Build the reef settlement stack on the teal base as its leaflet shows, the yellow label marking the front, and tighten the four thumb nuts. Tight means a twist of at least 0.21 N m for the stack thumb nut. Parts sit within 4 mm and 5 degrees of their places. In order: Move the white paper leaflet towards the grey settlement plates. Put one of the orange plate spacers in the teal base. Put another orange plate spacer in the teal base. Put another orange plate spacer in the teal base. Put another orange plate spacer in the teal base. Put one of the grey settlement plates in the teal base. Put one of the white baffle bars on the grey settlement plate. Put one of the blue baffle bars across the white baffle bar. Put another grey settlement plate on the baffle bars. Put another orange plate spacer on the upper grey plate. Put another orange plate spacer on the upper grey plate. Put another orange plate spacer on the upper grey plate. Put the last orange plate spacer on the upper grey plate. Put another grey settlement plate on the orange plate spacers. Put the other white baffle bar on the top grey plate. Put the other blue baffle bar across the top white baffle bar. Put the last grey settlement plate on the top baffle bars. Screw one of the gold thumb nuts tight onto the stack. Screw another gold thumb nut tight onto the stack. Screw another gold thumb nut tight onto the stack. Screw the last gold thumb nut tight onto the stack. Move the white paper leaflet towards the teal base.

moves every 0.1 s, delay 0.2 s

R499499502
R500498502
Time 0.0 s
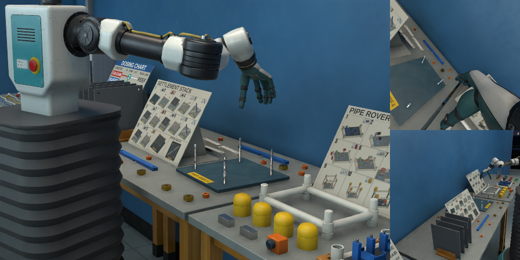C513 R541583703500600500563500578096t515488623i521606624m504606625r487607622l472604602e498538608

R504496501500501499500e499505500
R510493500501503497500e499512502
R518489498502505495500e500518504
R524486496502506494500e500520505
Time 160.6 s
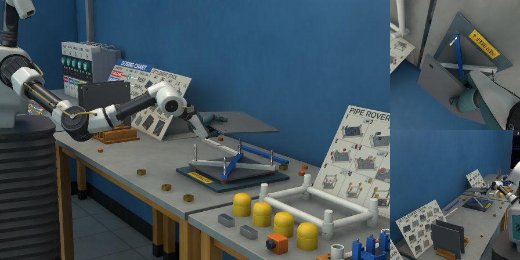C513 R520607735586494550505600503001t515537625i521554626m504553626r487551622l472551609e399604726

R498503500t497511496i500492497m501496498r500498499
R498508500t497509496i500493497
R498507500500500499500t497508497i500494498
Rt497507498m500497499
Rt498506498i499494498
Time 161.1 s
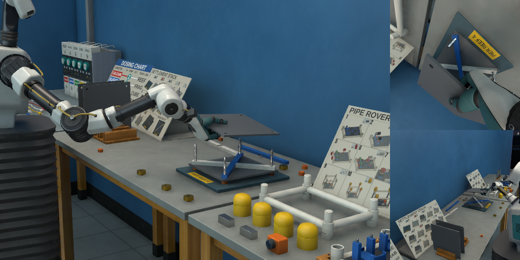C513 R520610735586494550505600503002t515537624i521555626m504553626r487550622l472551609e399605726

hold
hold
R498508501498500497500t499505498i500494498
R497519501496500496500
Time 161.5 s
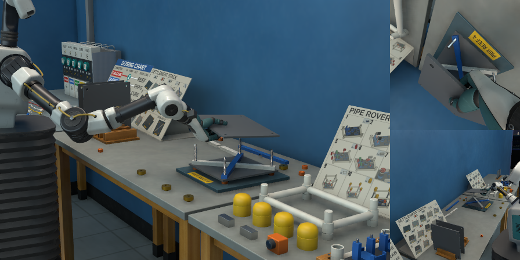C513 R520610735586494550505600503003t514537624i521555626m504553626r487550622l472551609e398605725

R497526501494500495500i500495498r500499500
R498523500494500495500
R498521500495500496500t499505499
R498516500497500497500t500504499r501498499
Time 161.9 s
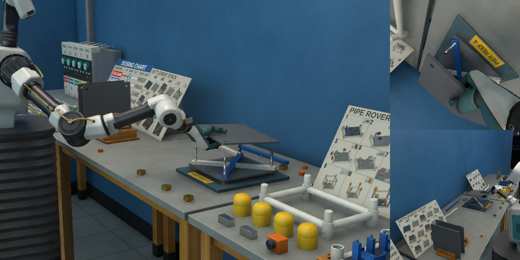C513 R520619735586493551511599495003t514537624i521556626m504554626r487551623l472551609e396609726

R498512501498500497500
R497509501i499492498
R498505501
hold
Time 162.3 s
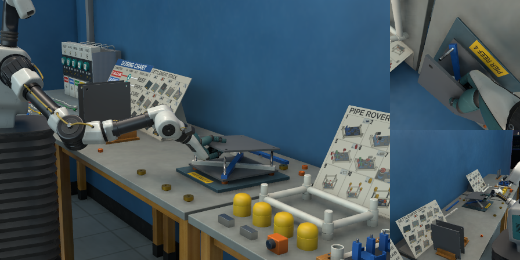C513 R520625735586492551514599492003t514536624i521556626m504554626r487551623l472551609e394612726

hold
R498497501t501505499i500495498
R498497501500500501500
hold
Ri500493497
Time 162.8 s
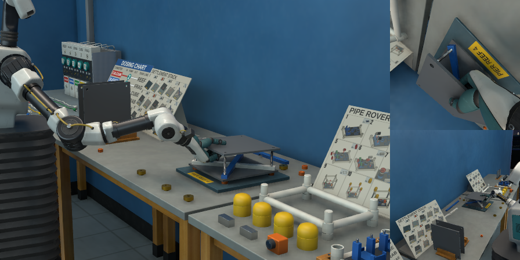C513 R520627735586492551514599492003t514536624i521555626m504553626r487550622l472551609e394612727

hold
R498495501
R497490500t501505499i499495498
R496489500499499501500
R496493499498498503500
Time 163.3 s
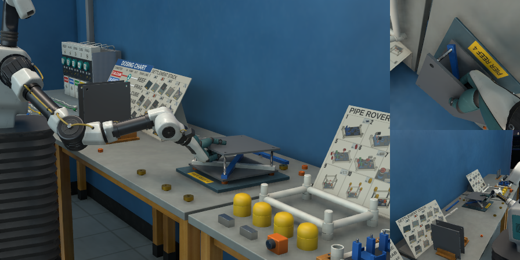C513 R520626735586493551513599492003t514536624i522555626m504553626r487550622l472551609e394612727

R496498500498499503500t502505499i499493498
R497503500
R498504501
hold
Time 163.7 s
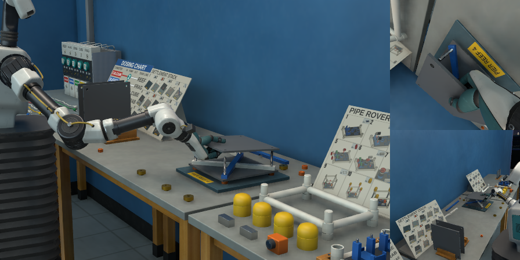C513 R519626735585497552510599490003t515536625i521555626m504553626r487550622l472551609e395611726

R498498501
hold
hold
R498492500500499500500
R498489500499499501500
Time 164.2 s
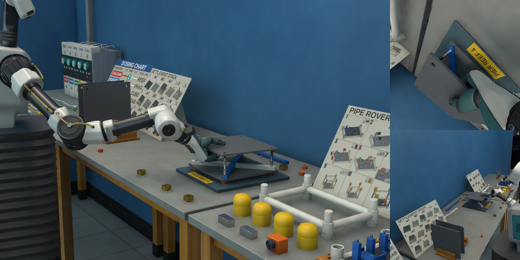C513 R519627735585497552510599490003t515536625i521555626m504553626r487550622l472551609e395611727

R498490500498499503500
R498495501498499504500
R498501501
R498505501t501505498i500495498
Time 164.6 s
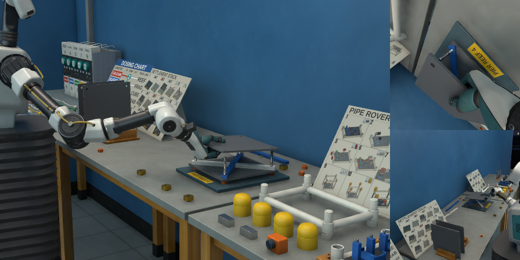C513 R519625735584501554506599488003t515536625i521555626m504553626r487550622l472551609e396610727

hold
hold
hold
hold
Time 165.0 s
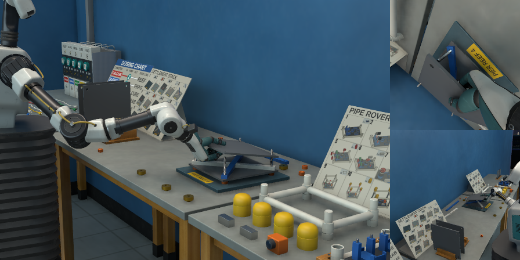C513 R519627735584502554506599488003t515536624i521556626m504553626r487550622l472551609e397610728

R497492500500500498500
R497488500500500497500
R497489500500501495500
R496494500500502494500
R496500501
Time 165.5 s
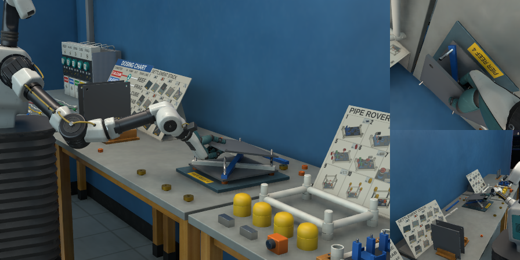C513 R519625735584499554509599488004t516537624i521557626m504554627r487550622l472551609e396610727

R497503501
hold
R497499500500500499500t499503499i499492497m501495497r500499500
hold
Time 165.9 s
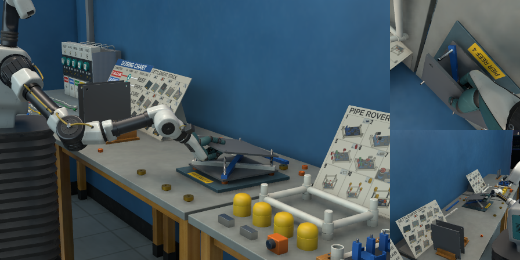C513 R519626735585497553512599488004t516537624i521557626m504554627r487550622l472551609e394612726

R498497500
hold
hold
R496498500501501495500
R495499500502501492500
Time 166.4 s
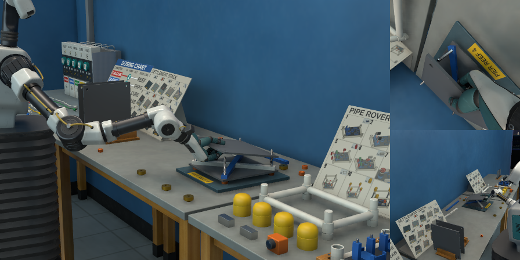C513 R519627735585497553512598487004t516537624i521557626m505554626r487550623l472551609e394612726

R495502500502501493500
R496505500
R496510500
R497513500
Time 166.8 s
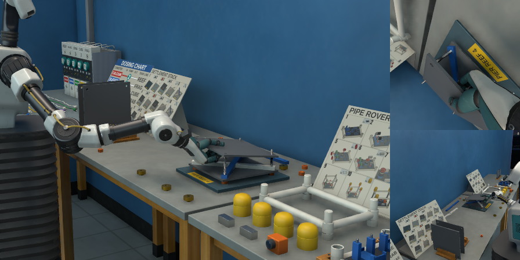C513 R518628735585489551519598489004t516537624i521558626m505554626r487550623l472551609e391614724

R497510500
hold
hold
hold
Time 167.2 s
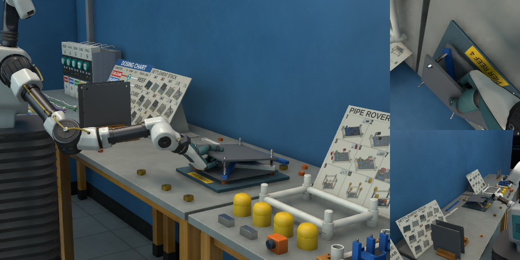C513 R518633735585489551519597489003t516536624i521556626m505553626r487550623l472551609e390615725

R497497500499501505500i500494498m500497499
R496498500498501510500t500501500i500498500m500499500
R496497500498502512500t500499500i500501500m500501500r500501500l500501500
R496498500498502512500
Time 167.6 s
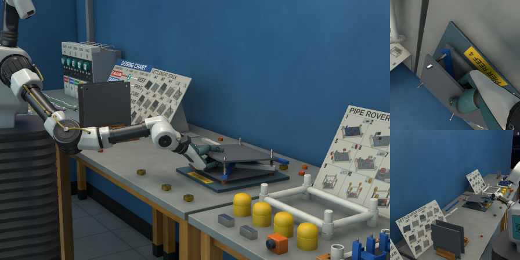C513 R518633735586495551513598488004t516536624i521557626m504554626r487550623l472551609e392615726

R496498500498502513500t500497500i500502499m500502499r500503500l500503500
R496499500498501513500t500499500i500500499m500500499r500500499l500501500
R497500500499501513500t500495500i500506500m500508500r500503498l500509500
R497500499499501513500t500497500m500508499r500512498
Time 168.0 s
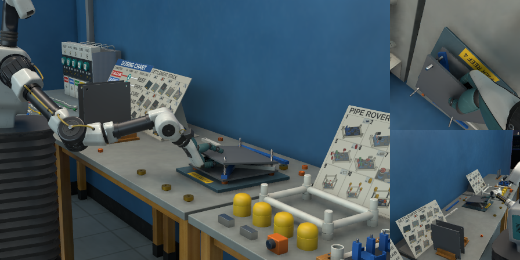C513 R517634734587512548495599485009t515534624i521560626m504557626r487554623l473554609e396613730

R494501498498501513500i500505499m500508499r500512498
R492502497498501513500t500498500i500503499r501509498l500507500
R491504497498501513500t500498500i500501499m499504499r501504500l500505500
R491505496497500513500i500499500m499504500r501500501l500505500
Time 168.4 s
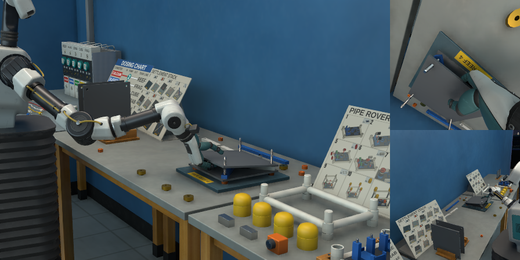C513 R516636733584528547477596483018t515531624i521565625m505563625r487566621l472564609e402609735

R491504496495500512500r500498501
R490504497494500512500
R490502497494500511500r500498500
R490501496494500511500m500505501r500499500l500499500
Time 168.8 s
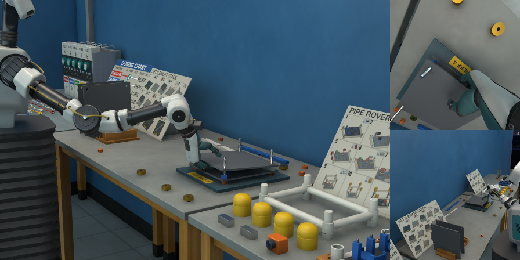C513 R513638732577545544461589477019t515530624i521564625m504563624r487566622l472570609e408604741

R489501495494500511500l500498500
R488501495494500510500m500506502l501497500
R486501495495500508500m500507502
R486502494497500505500m500508503l501497500
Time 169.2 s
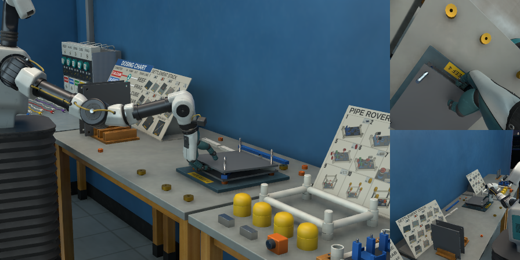C513 R510639730570559541449581471018t515530624i521564625m504562623r487565622l472569609e411599745

R487501493l500497500
R486502493l499499500
R483501492m500504502l499500500
R482499491m500499500l500501500
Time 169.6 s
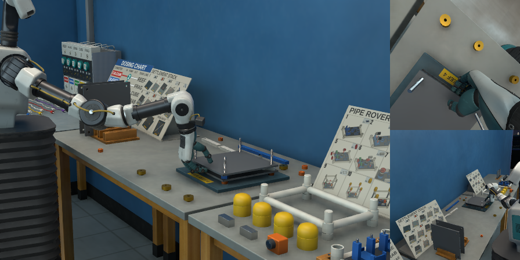C513 R504641727566564538444577468021t515530624i521564625m504568626r487565622l473566609e409602742

R486497494m500496499l500501500
R493498499500500500500
Rm500497499
R499498501
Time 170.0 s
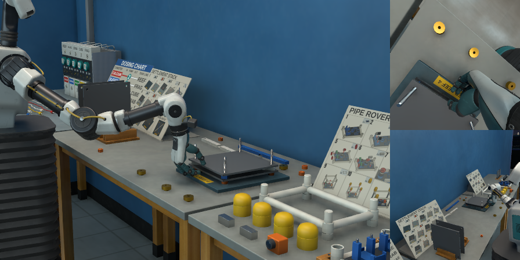C513 R499641724567564538444577468020t515530624i521564625m504566626r487565622l473567609e404606736

hold
R498497500
R497495500
R494483499
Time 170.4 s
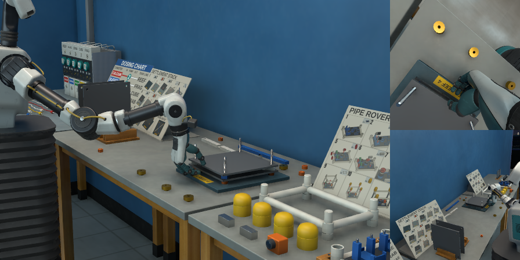C513 R500641724566564538444577468020t515530624i521564625m504564625r487565622l473567609e404606736

R491470497
R490462495
R490464496
R493475498
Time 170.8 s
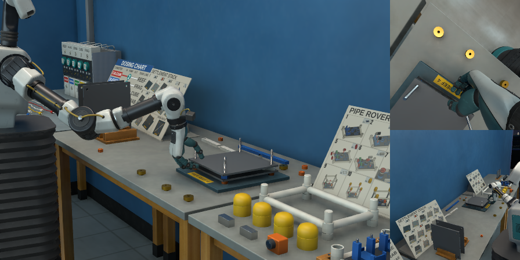C513 R498634723567564538444577468020t515530624i521564625m504564625r487565622l473567609e404605734

hold
hold
hold
hold
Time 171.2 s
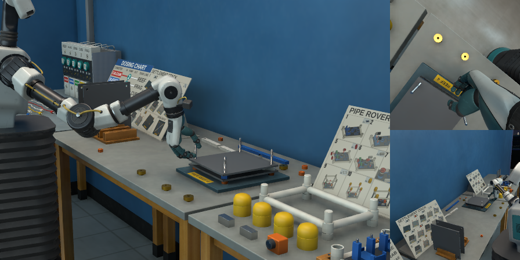C513 R496626722566564538444577468020t515530624i521564625m504564625r487565622l473567609e403602731

hold
Rt499495502i500506502m500502501r500499499
Rt499483503i501518503m500513503r501489493l501495498
Rt500470501i502533501m501527502r502475473l505479487
Rt501466498i502533498m502534500r502477458l507473471
Rt501474496i502523496m502527498r501489459l505480461
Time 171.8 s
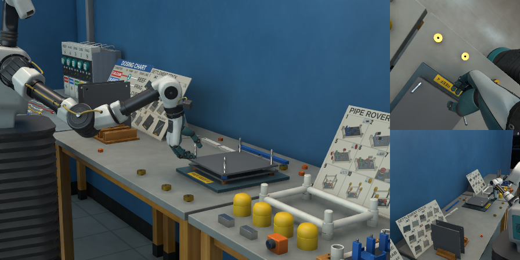C513 R496626722566564538444577468031t515524626i521571627m504568627r488562620l473566609e403602731

Rt500486497m501517497r500500475l502493468
Rr500501487l500499480
hold
R497498500499499500500t500509501i500494501m500494500l500500496
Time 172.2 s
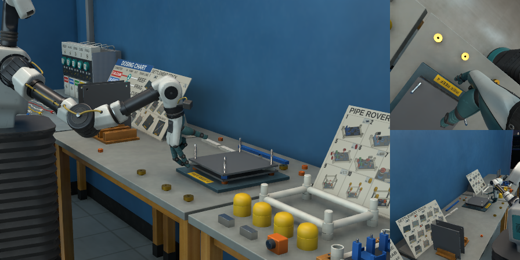C513 R496626722566564538444577468096t516490624i524605625m506603626r490540572l479539569e403602731

R496499495495495501500t500511501i500488501m500487500
R494501489489490502500t500514500i500487500m500487500
R493502486485486502500t500512500i500489500m500488500
R491502485483484503500t500513500i500488500m500488500
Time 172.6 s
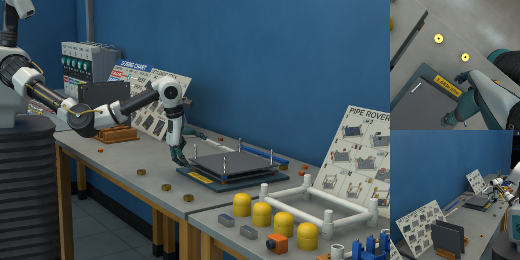C513 R495627720564567538445574462084t515498624i524596626m506597625r490540567l479539560e404602731

R490501484483483504500t500514500i500487500m500488500
R490500484483482505500t500512500i500488500m500488500
R491499484483482506500t500510500i500490500m500488500
R491497485483482507500t500502500i500498500m500498500r500501499l500500499
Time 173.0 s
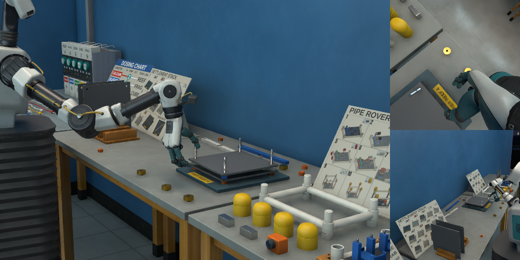C513 R492628714552578535454560434053t515514624i524581625m506582625r490540567l479539560e404604732

R490495486484483508500t500501500i500496500m500497500
R490494486485483508500t500499500i500499500
R490491486485482509500t500504499i500496499m500496499r500500498l501500498
R489489486486481510500t500501500i500499500m501500500r501500500l501500500
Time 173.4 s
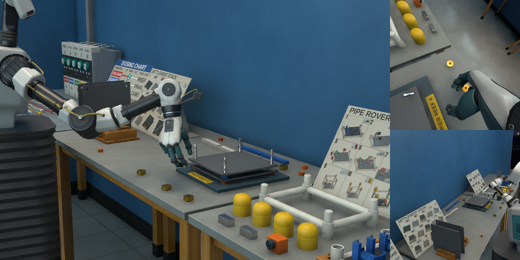C513 R488628707535590527469538413041t515519624i524574625m506575625r490541566l478539559e404604734

R489486487486481510500t500505500i500497500m500498500r500500499l501500499
R489483487487481510500t500501500i500500501m500500501r500500501l500500501
R489479487488481510500t500505500i500498500m500497500r500500499l500501499
R490476487489481511500t500499500i500501500m500499500r500500501l500500501
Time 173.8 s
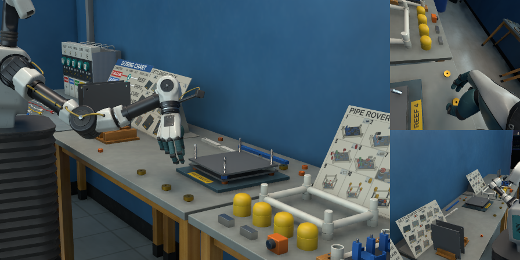C513 R483625701516597515490517402035t515522624i524571625m506573625r490541565l479539559e404604734

R490472488490480511500
R490469489492479511500m500501500
R489468490493481510500
R490470492495484508500
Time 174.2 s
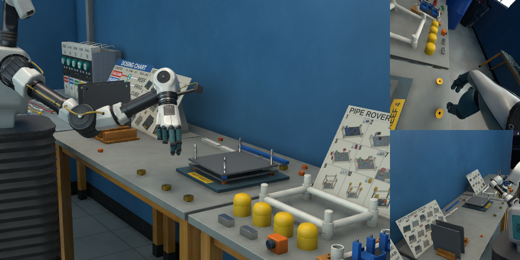C513 R479615695498600502516503401034t515522624i524572625m506572625r490540566l479539559e404602732

R493480496497490505500
hold
hold
hold
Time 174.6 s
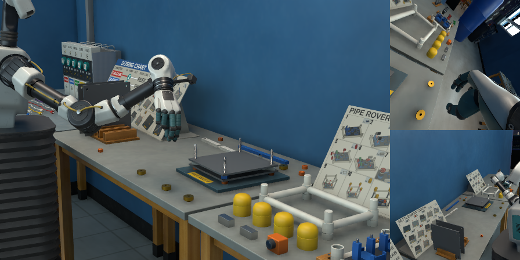C513 R476606692489599495535499406035t515522624i524572625m506572625r490540566l479539560e404599730

hold
hold
hold
R498499500
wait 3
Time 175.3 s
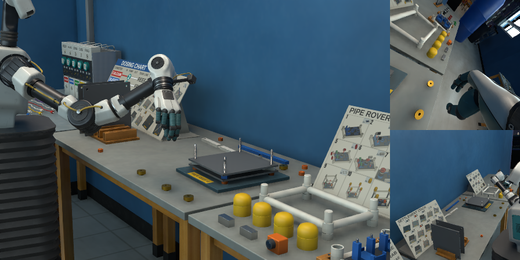C513 R476606692489599495535499406035t515522624i524572625m506572625r490540566l479539560e404599730

hold
B499497503
B498494506
B496490510
B495487513
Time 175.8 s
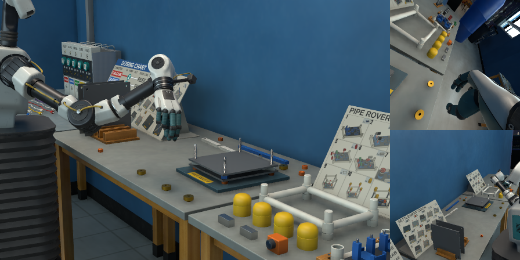C513 R477606692489599495535499407035t515522624i524572625m506572625r490540566l479539560e405599729

B494484516
B493481519
B492478522
R499498501 B492475524
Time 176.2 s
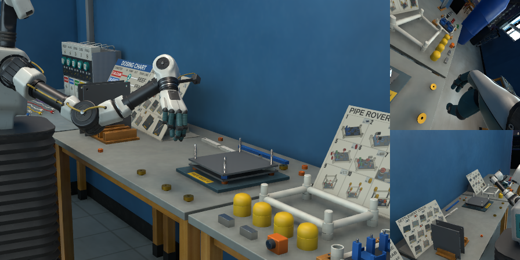C513 R482606692489599495539499408035t515522624i524572625m506572625r490540566l479539560e408599727

B491472527
B489469530
B488467533
B488464536
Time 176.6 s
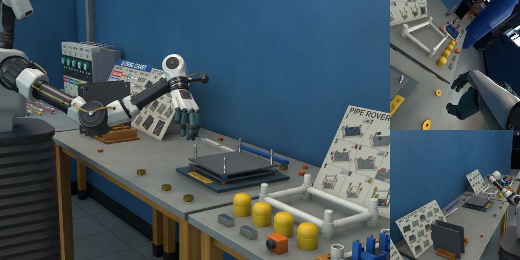C513 R493606694489599494547499412035t515522624i524572625m506572625r490540566l479539560e416599723

B488462537
B487460539
B486459541
B486457543
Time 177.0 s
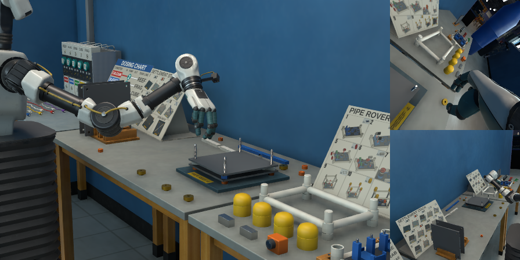C513 R506606698490599493556499417035t515522624i524572625m506572625r490540566l479539560e427599718

B485456544
B485454545
B484453546
B484452547
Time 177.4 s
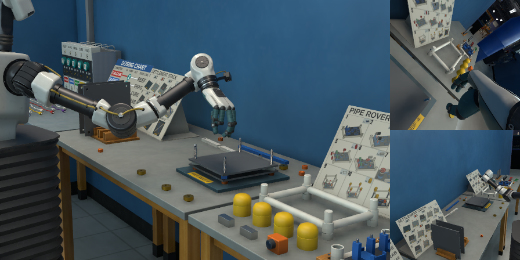C513 R520606705491599491567499425035t515522624i524572625m506572625r490540566l479539560e440599714

B484452548
B485452547
B484451548
B484451548
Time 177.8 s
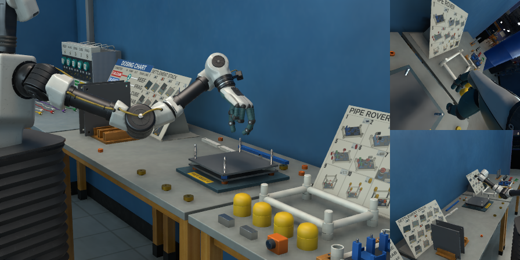C513 R535606714492599490576499436035t515522624i524572625m506572625r490540566l479539560e454599712

B485453547
B485453546
B485454545
B485455544
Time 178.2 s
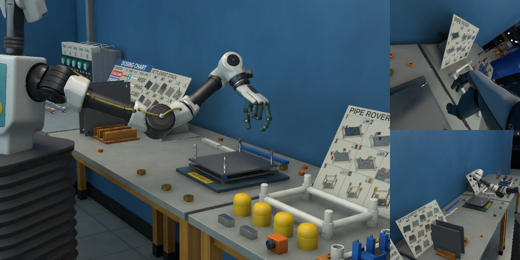C513 R549606725494599489585499447035t515522624i524572625m506572625r490540566l479539560e469599712

B485456544
B486458542
B487460540
B487462537
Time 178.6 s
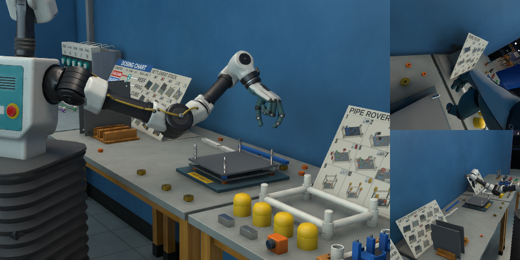C513 R559606736495599489590499457035t515522624i524572625m506572625r490540566l479539560e479599713

B488464536
B489467533
B489469531
B490471528
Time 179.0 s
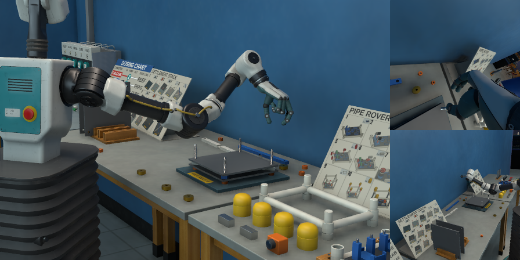C513 R568606748497599488595499468035t515522624i524572625m506572625r490540566l479539560e493599716

B491474526
B492477523
B493481519
B494483516
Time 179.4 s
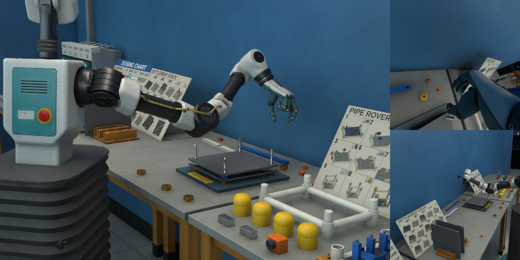C513 R572606755497599488597500475035t515522624i524572625m506572625r490540566l479539560e499599718

B495486514
B496490511
B497493507
B499496503
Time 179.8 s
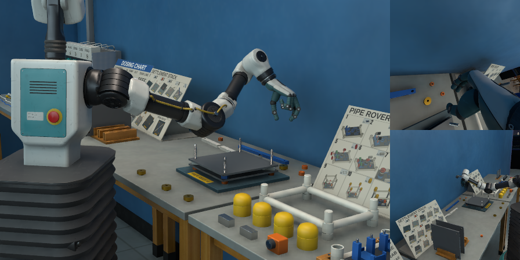C513 R575606761498599488598500480035t515522624i524572625m506572625r490540566l479539560e504599720

hold
hold
hold
hold
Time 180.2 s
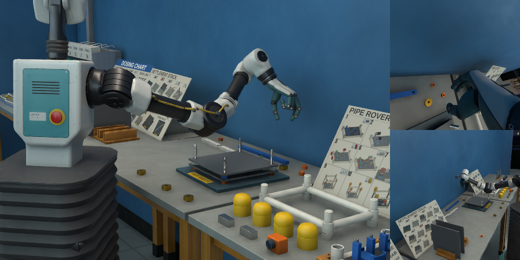C513 R575606762498599488598499481035t515522624i524572625m506572625r490540566l479539560e505599720

hold
R506512500500495500500
R514527501500490501500
R519544499499486503500
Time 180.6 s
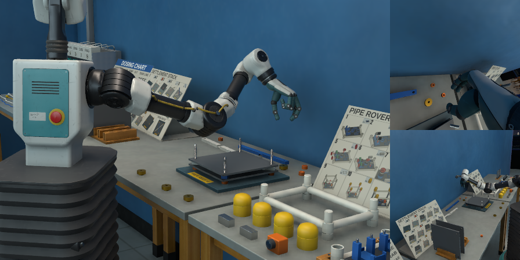C513 R576606762498599488598499481035t515522624i524572625m506572625r490540566l479539560e506599720

R520552496500484504500
R522555494502482503500
R524549495505482501500
R527534500510485498500
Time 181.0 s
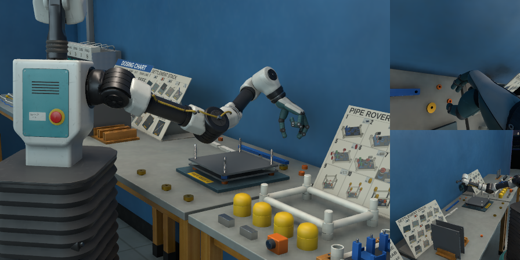C513 R585628761496599487600504505035t515522624i524572625m506572625r490540566l479539560e508603710

R527520504512488497500
R518507504509493497500
hold
hold
